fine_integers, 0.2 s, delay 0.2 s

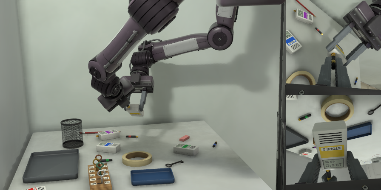R 424 -103 178, 6 71 -70, -100 9 1, 44. L 443 -46 207, -8 -86 -50, -75 -28 60, 7. Base. Camera 146 1340 535, 16 -96 -21, -99 -16 -4
42422,-10282,17800,-16637,18198,7099,4395,44305,-4595,20692,19133,-9168,4298,680,0,0,0

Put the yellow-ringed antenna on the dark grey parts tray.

42464,-10326,17818,-16654,18188,7082,3398,44263,-4630,20679,20961,2,-1084,0,-2,-6,2
